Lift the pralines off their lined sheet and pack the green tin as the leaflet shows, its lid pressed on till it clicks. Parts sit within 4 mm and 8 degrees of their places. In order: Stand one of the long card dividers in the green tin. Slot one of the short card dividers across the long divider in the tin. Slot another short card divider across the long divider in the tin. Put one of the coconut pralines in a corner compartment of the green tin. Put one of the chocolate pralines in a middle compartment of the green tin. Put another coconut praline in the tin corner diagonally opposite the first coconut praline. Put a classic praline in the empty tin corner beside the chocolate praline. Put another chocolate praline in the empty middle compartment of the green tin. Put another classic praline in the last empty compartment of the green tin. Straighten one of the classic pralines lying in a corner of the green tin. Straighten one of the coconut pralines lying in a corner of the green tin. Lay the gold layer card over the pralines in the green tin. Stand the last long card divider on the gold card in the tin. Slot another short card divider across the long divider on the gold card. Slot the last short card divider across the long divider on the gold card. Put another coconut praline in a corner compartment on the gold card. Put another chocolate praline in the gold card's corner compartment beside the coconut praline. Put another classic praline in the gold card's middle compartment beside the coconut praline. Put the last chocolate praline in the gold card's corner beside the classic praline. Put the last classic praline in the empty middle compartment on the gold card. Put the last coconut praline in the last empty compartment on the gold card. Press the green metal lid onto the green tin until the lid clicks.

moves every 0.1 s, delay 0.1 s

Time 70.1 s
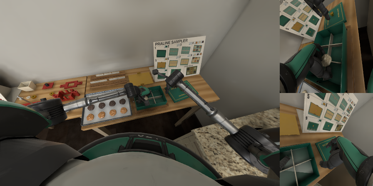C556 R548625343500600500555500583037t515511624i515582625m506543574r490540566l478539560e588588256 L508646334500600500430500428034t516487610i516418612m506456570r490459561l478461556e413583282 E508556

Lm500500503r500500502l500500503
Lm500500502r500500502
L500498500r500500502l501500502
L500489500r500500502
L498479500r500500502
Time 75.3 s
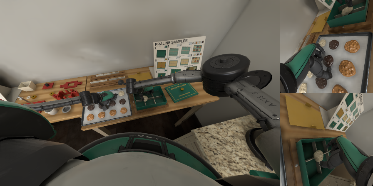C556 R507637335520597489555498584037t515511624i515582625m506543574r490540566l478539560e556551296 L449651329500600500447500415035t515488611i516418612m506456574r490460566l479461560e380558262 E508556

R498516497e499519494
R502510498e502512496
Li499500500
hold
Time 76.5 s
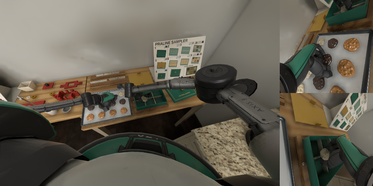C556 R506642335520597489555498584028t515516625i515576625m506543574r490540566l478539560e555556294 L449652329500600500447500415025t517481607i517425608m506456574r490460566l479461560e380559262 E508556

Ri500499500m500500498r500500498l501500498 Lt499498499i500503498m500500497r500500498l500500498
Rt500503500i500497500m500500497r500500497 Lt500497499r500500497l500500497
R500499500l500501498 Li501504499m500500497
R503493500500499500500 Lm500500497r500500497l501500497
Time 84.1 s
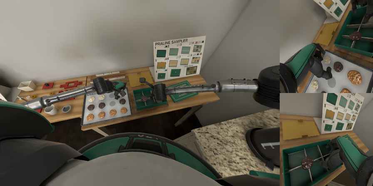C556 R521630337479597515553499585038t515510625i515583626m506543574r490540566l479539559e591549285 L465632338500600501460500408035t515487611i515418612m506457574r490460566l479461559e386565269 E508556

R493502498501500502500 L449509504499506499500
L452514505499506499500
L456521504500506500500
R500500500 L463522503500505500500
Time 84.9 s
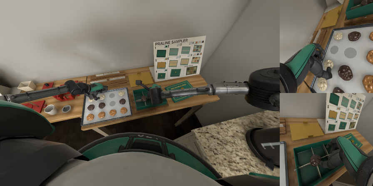C556 R515631336475595518553498585038t515510625i515583626m506543574r490540566l479539559e589551286 L431643341500600500448500415035t515487611i515418612m506457574r490460566l479461559e377550262 E508556

hold
L500500500
L500500500500501500500
hold
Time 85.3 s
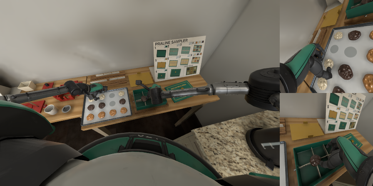C556 R515631336475595518553498585038t515510625i515583626m506543574r490540566l479539559e589551286 L430643341500600500448500415035t515487611i515418612m506457574r490460566l479461559e377550262 E508556

hold
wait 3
L501500500
hold
hold
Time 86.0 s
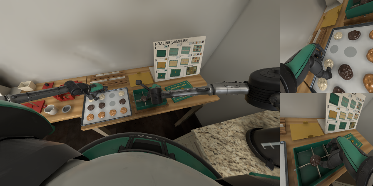C556 R515631336475595518553498585038t515510625i515583626m506543574r490540566l479539559e589551286 L431643341500600500447500415035t515487611i515418612m506457574r490460566l479461559e377550262 E508556

hold
R493506496 L494508501
R485512493500500501500 L489516502
R483516493 L491519502
R485517496 L495516501500500501500
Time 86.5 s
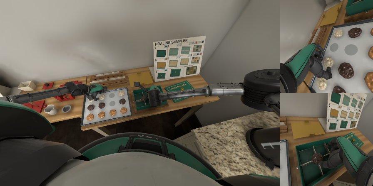C556 R512634335475595517553499585038t515510625i515583626m506543574r490540566l479539559e586554287 L428647342500600500447500415035t515487611i515418612m506457574r490460566l479461559e377551263 E508556

R489517499e485510503 L498509500
R494515501e488507502
R497509501
R499503500 Lt500501500
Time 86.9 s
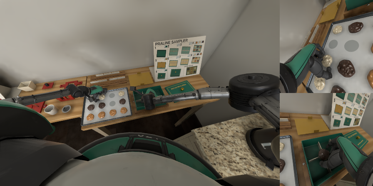C556 R507642334474595518553499585038t515510625i515583626m506543574r490540566l479539559e580559288 L427651342500600500447500415035t515487611i515418612m506457574r490460566l479461559e378554263 E508556

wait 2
Li500501501
hold
Rt500501500i500497500 Lt501497496i501503496
R500500500t500507500i500492500 L499502499t501495496i501505496
Rt500510500i500490500 L500502500
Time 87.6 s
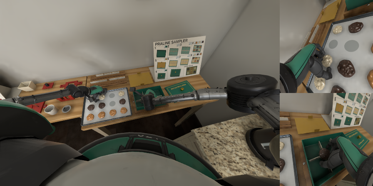C556 R507642334474595518553499585037t515510625i515582626m506543574r490540566l479539559e580559288 L427651342500600500447500415034t515487610i516420611m506457574r490460566l479461559e378554263 E508556

Rt500509500i500495500 L501501500t500495498i500504499
Rt500499500 L501501500t500495499i500505499
Rt500500499i500496499m500500499r500500499l500500499 L500501500t501495500i501505500
Rm500500498r500500498l500500498 L500501500t501500500i500501500
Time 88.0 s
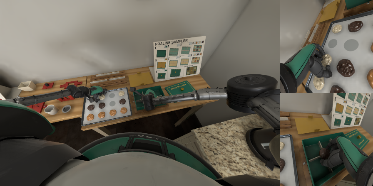C556 R507642334474595518553499585028t515516625i515576626m506543574r490540566l479539559e580559287 L427652342499600500447500415025t516481606i516425608m506457574r490460566l479461559e379554263 E508556

Rt500504499i500496499m500500497r500500497 Lt500498499i500503499m500500498r500500498l500500499
Ri501497500 Lm500500497r500500497l501500497
Rm500500498l500500499 Lt500497499m500500497r500500497
R500498500 L500501500m500500497r500500497l501500497
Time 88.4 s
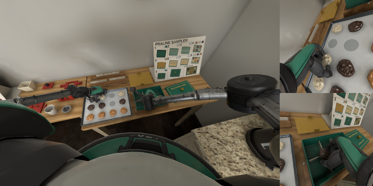C556 R507642334474595518553499585029t515515624i515574625m506543571r490540564l479539557e580559287 L427652342500600500447500415025t516481606i516425607m506456572r490460564l479461558e379555263 E508556

R501492501r500501499
R503487504501501499500 L500500500m500500497r500499498l500499498
R507491514 L500497500
R511497522 L500493500
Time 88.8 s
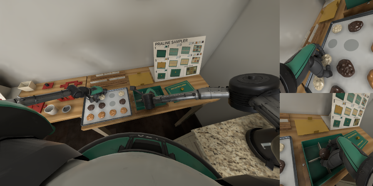C556 R508639335475595518554498584029t515515624i515575625m506543570r490541563l479539557e581558288 L427652342500600500447500415025t517481606i516425607m506456569r490460561l479461555e379555264 E508556

R513500523e504494501 L500490501m500499499r499499498l500499499
R511501518e503494501 L500488500
R506501510 L500485500
L500483500
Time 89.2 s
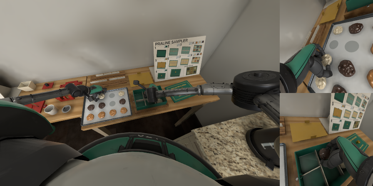C556 R512639344475595518554498584029t515515624i515575625m506543570r490541562l479539557e582556288 L427649342499600500447500415025t517481606i516425607m506456567r490459559l479459554e378552263 E508556

L500490500
hold
Rt502503500i500497500
hold
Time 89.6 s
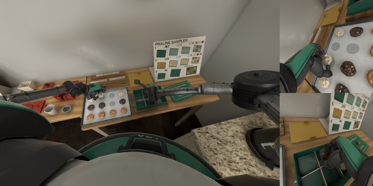C556 R513639345475595519554498584029t515515624i515575625m506543570r490541562l479539557e583556288 L427645342499600500447500415025t517481606i516425607m506456567r490458559l478459554e377550262 E508556

L500499499
L500499499
Rt499503500
hold
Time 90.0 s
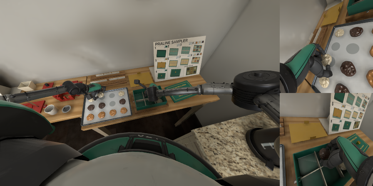C556 R513639344475595519554498584029t516515624i515575626m506543570r490541563l479539557e583556288 L427644342499600500447500415025t517481606i516425607m506456567r490458559l478459554e377550262 E508556

R501500500
R502505500
R504510499499500501500
R503512499
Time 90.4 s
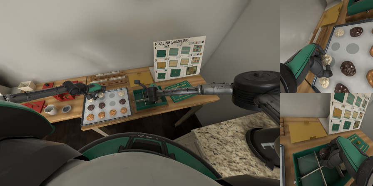C556 R513640344475595519554498584029t515515624i515575626m506543570r490541562l479539557e583556288 L427644342499600500447500415025t517481606i516425607m506456567r490458559l478459554e377550262 E508556

R501510500
hold
R500501500
Lt499497499i501504499
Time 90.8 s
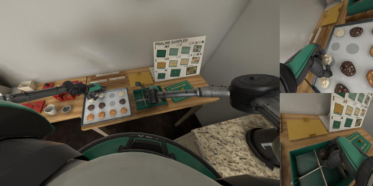C556 R514644344474595518554499584029t515515624i515575626m506543570r490541562l479539557e582558287 L427644342499600500447500415025t517481606i516425607m506456567r490458559l478459554e377550262 E508556

hold
L502499500
Rt500501500i500499500 L509494499500499500500
Rt500499500i500501500 L519487498500498500500
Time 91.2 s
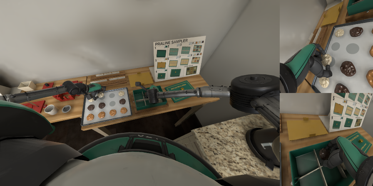C556 R514644344474595518554499584029t515515624i515575626m506543570r490541562l479539557e582558287 L427644342499600500447500415025t516481606i517425607m506456567r490458559l478459554e377550262 E508556

Rt500498500i500502500 L531481497500497500500
R501498499t500498500i500502500 L540478496500497500500
R503491498 L545479496500497500500
R504482497500500499500e508488501 L548482496500496500500e509516512
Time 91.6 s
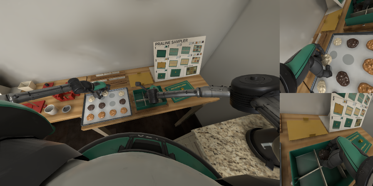C556 R514644344474595518554499584031t515514624i515577626m506543570r490541562l479539557e583558287 L440637341500600500450500413025t516481606i517425607m506456567r490458559l478459554e377551263 E508556

R504473498498500497500i500502500m500500501r500500501l500500501e507481504 L551488495500496500500
R506468500496500495500t500502500m500500502r500500502l500500502e506478505 L551494495500497500500
R518472501495500493500m500500503e511478501 L551497495500497500500
R533480501494500491500r500500502e518479496 L551499495500496500500
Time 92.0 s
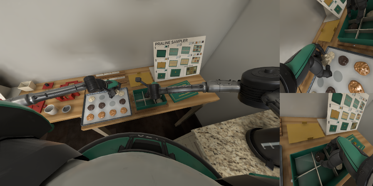C556 R516633343478596515554499584033t515513625i515578626m506543571r490541563l478539558e586551288 L461632339500600500455500411025t516481606i517425607m506456567r490458559l478459554e383561269 E508556

R543487502494499491500m500500502l500500501e521482492 L552499494500496500500
R546492501494499491500r500499501e521486490 L553500494500496500500
R544494501494500492500e520487489 L552499495501496500500
R540495500495500493500e517488490 L551501495501497500500
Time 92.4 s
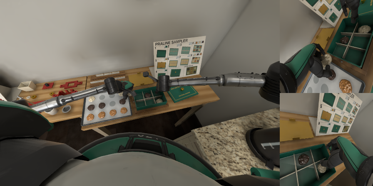C556 R533627343491599507553499585031t515515625i515579626m506543574r490541565l478539559e594543285 L484632336500600499461499408025t516481606i517425607m506456567r490458559l478459554e397575276 E508556

R531496501496500494500 L548507495500497499500
R521498501497500496500 L542514495500497499500
R511498500498500498500 L526522497
L510528499
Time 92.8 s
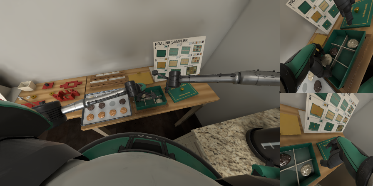C556 R547625343499600501553500585031t515515625i515579626m506543574r490540566l478539559e600540281 L504635334500600500465500406025t516481606i517425607m506455567r490458559l478459554e415586280 E508556

L500525499
L498516499500500500500
L499507500
L500502500
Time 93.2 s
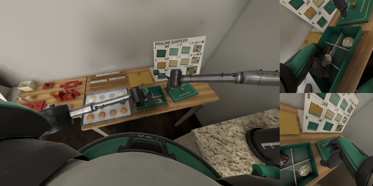C556 R548625343500600500553500585031t515515625i515579626m506543574r490540566l478539559e601539281 L507645334500600500466500406025t516481606i517425607m506455567r490458559l478459554e419589278 E508556

hold
hold
R500500500
hold
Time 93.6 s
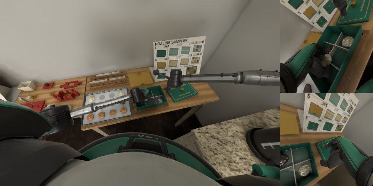C556 R548625343500600500553500585031t515515625i515579626m506543574r490540566l478539559e601539281 L507645334500600500466500406025t516481606i517425607m506455567r490458559l478459554e419589278 E508556

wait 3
Rt500496500i500504500 L499500500t500499500i500502500
Lt501500500i500501500
Lt499501500i500499500
Lt498502500i500498500
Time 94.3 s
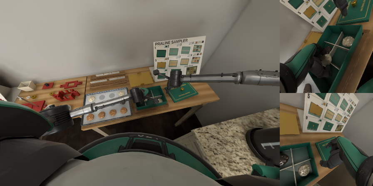C556 R548625343500600500553500585035t515512625i515582626m506543574r490540566l478539559e600539281 L507645334500600500466500406025t516481606i517425608m506455567r490458559l478459554e418589278 E508556

Lt498503501i500497500
Lt500503502i499497501
Lt501504504i499496504m500501503r500500502l500500502
Lm500501505r500500503
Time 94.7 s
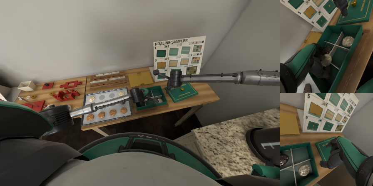C556 R548625343500600500553500585037t515511625i515583626m506543574r490540566l478539559e601539281 L507645334500600500466500406030t515484607i516422608m506455567r490458559l478459554e418589278 E508556

Lt500503503i499498503m500500505r500500504
Lt500501501m500500504l500500502
Lr500500502
Lm500500502r500500502l500500502
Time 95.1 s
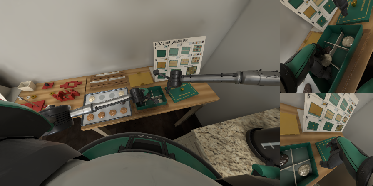C556 R548625343500600500553500585037t515511625i515583626m506543574r490540566l478539559e601539281 L507645334500600500466500406035t515487611i515419612m506456573r490459563l478459556e418589278 E508556

L500494500
L500484500
R494501498501500501500 L496474499500501500500r500501501l501501501e491492505
R483503495503500504500 L488467495500503500500e482487504
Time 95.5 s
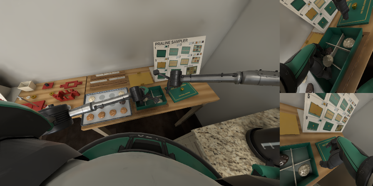C556 R548625343500600500553500585037t515511625i515583626m506543574r490540566l478539559e600539281 L507641334500600500466500406034t515487611i515419612m506456574r490459565l478459558e418588279 E508556

R470505492506500507500 L476472489500505500500r500501501e470484498
R459507489508500510500 L464486483500508500500l500501501
R453509487509500512500e487518506 L456496480500511500500
R452509487509500513500e485518506 L454499479499511500500
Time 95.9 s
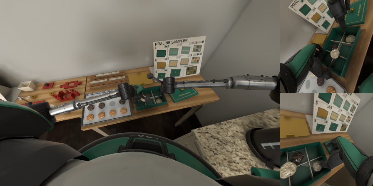C556 R534628340488599509553498584037t515511625i515583626m506543574r490540566l478539559e598544282 L494632329500600501457501410035t515487611i515419612m506456574r490460566l478461559e405581277 E508556

R459508489507500511500e485518505 L454500479499511500500l501500500
R470506492505501509500e488515503 L455501480499511500500
R482504495504501506500 L456504480499511500500
R492501498 L457508480500511500500
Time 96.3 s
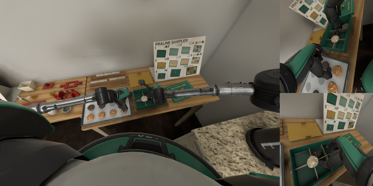C556 R517631336473594520554498584037t515511625i515583626m506543574r490540566l478539559e591552285 L472632319500600500441500419035t515487611i515419612m506456574r490460566l479461559e382561265 E508556

L459514481500511500500
L463520484499510500500
L471522487499508500500
R501500500 L480519491500506500500
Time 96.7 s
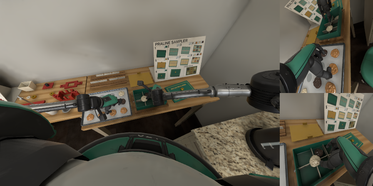C556 R516631336472594520554498584037t515511625i515583626m506543574r490540566l478539559e591552285 L458639312500600500430500428035t515487611i515419612m506456574r490460566l479461559e376550260 E508556

L488512495500504500500
L495505498
L499501499
hold
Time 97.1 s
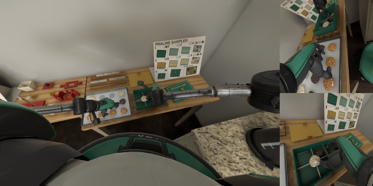C556 R516631336472594520554498584037t515511625i515583626m506543574r490540566l478539559e591552285 L453643310500600500427500432035t515487611i515419612m506456574r490460566l479461559e375547258 E508556

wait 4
L501500500
hold
hold
hold
R492506497500499500500 L500509501
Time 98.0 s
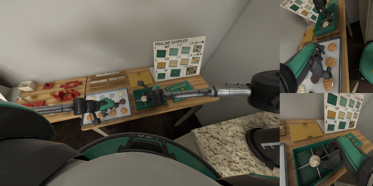C556 R516631336472594520554498584037t515511625i515583626m506543574r490540566l478539559e591552285 L453644310500600500427500432035t515487611i515419612m506456574r490460566l479461559e375548258 E508556

R483512494 L500517502
R480516493 L500519502
R482517496 L499515501
R487518499e485510503 L499509500
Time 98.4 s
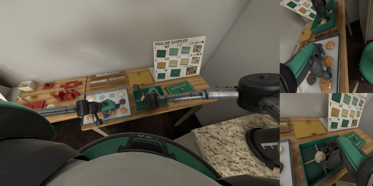C556 R510637334472594520554498584037t515511625i515583626m506543574r490540566l478539559e586556286 L453650311500600500427500432035t515487611i515419612m506456574r490460566l479461559e376552259 E508556

R493516500e489507502
R497509501 L500500500499500500500
hold
hold
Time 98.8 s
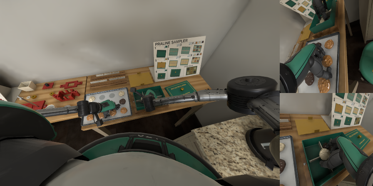C556 R507642334472594520554498584037t515511625i515583626m506543574r490540566l478539559e581560287 L453651311500600500427500432034t515487611i515419612m506456574r490460566l479461559e377553259 E508556

hold
Rt500506500i500495500 L500501500t501496496i501504496
Ri500490500 L500502500
Ri500494500 L501502500t501496496i501504496
Rt500504500i500494500 L501502500t500496498i500503499
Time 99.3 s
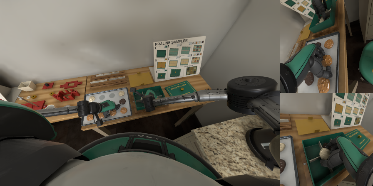C556 R507642334472594520554498584029t515515625i515576626m506543574r490540566l478539559e581560287 L453652311500600499427500432029t516483608i516423608m506456574r490460566l479461559e377554259 E508556

Rt500502499m500500499 Lt500495499i500505500
Rm500500498r500500498l501500499 L500501500
Ri501497499m500500497l501500498 L500501500t500499500i500501499
Rt500503500r500501498 Lt500497499i500503498m500500497r500500498l500500498
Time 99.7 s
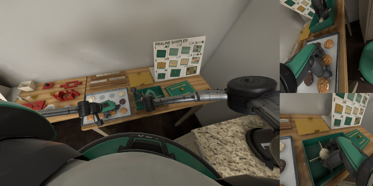C556 R507642334472594520554498584029t515515624i515575626m507543573r490540565l479539559e581560287 L454653311500600499427500432026t516481607i516425608m506456574r490460566l479461559e377554259 E508556

Ri500498499m500500498 Lr500500497
R500498500 Li500503500m500500497l500500497
R498492501499500501500 Lm500500497r500500497
R495487503 Lm500500497r500500497l501499498
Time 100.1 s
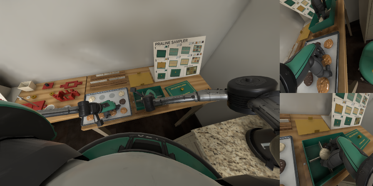C556 R507642334472594520554498584029t515515624i515575625m507543570r490541563l479539557e581560287 L454653311500600499427500432025t516481606i516425607m506456571r490460563l479461557e377554259 E508556

R486490508 L500496500m500500497l501499498
R478497513e479501508 L500493500
R477501513e477502508 L500490500m500500498r500499498l500499498
R481500511 L499489500
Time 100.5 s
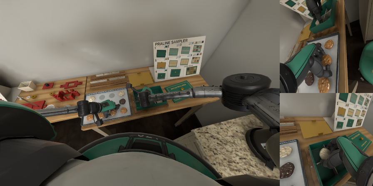C556 R499639339472594519554499584029t515515624i515575625m507543570r490541563l479539557e574559290 L454650311500600499427500432025t516480606i516425608m506456567r490460560l479460554e377552259 E508556

R490500506 L500486500
L501484500
Rt504502500r500500499l500501499 L500489500
L500496499
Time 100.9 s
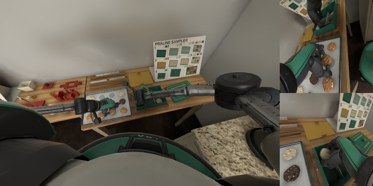C556 R496639340471594519554499584028t513516624i515576625m507543570r490541563l479539557e572560290 L453645311500600500427500432025t516480606i516425608m506456567r490459559l479459553e375549259 E508556

hold
hold
hold
hold
R498505500501500500500
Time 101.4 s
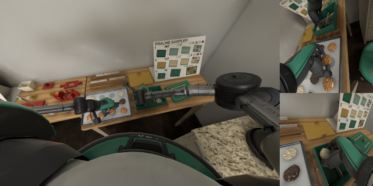C556 R496639340471594519554499584028t514516624i515576625m507543570r491541562l479540557e572560290 L453644311500600499427500432025t516480606i516425608m506456567r490459559l479459553e375548259 E508556

R498510500
R498512499
R498513498
hold
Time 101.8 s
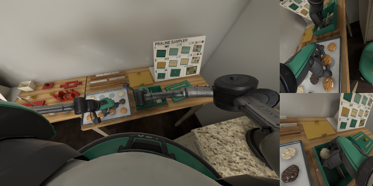C556 R496642341471594520553499585028t514517624i515576625m507543570r491541562l479540557e571562290 L453644311500600499427500432025t516480606i516425608m506456567r490459559l479459553e375548259 E508556

hold
hold
R497501499t502500500i500497500
Rt501500500i500499500
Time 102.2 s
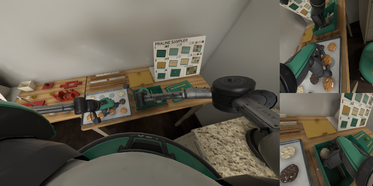C556 R496643341471594520553499585028t514517624i515577625m507543570r491541562l479540557e571562289 L453644311500600499427500432025t516480606i516425608m506456567r490459559l479459553e375548259 E508556

Rt500499500i500501500
Ri500501500
Rt501497500i500502500
Ri500501500
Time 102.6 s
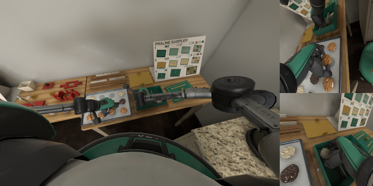C556 R496644341471594520553499585028t512518624i514578625m507543570r491541562l479540557e570563289 L453644311500600499427500432025t516480606i516425608m506456567r490459559l479459553e375548259 E508556

hold
Rt502496500
Rt503495500
Ri501501500
R498500499500500499500t503494501
Rt503493501
